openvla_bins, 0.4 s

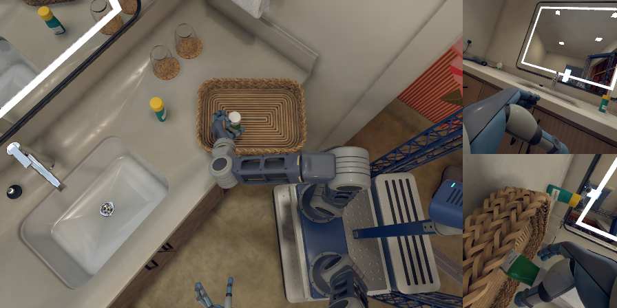R 1 -102 1051, 56 -50 66, -76 -62 18, 70, tips 13 -2 104, 20 81 106, 6 81 106, -8 34 55. L -50 392 986, -20 -85 48, 95 -5 30, 81, tips 13 10 103, 18 -89 104, 3 -89 105, -11 -90 102. Camera 1934, 0 -28 -96

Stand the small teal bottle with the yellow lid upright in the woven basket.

113 138 102 126 123 131 224 128 128 128 128 128 128 128 128 128 128 128 128 128 128 128 128 128 128 255 128 128 128 128 128 128 128 128 128 128 128 128
